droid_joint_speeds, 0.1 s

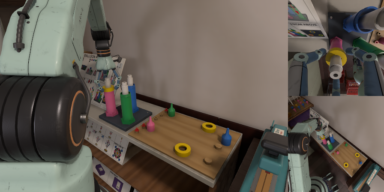R joints -58 37 85 -7 54 168, 293 484 163, 0 1 -100, -27 -96 -1, 59, tips 0 -37 146, 34 17 146, -32 20 146. Torso joints 284. Base. Camera -22 -268 448, 52 75 -40, 81 -59 -5

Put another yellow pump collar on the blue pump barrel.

[-0.01, -0.05, 0.03, 0.00, 0.02, 0.01, 0.55, 0.000, 0.000, 0.000, 0.000, 0.000, 0.000, 0.000, 0.000, 0.000, 0.001, 0.000, 0.000, 0.00]
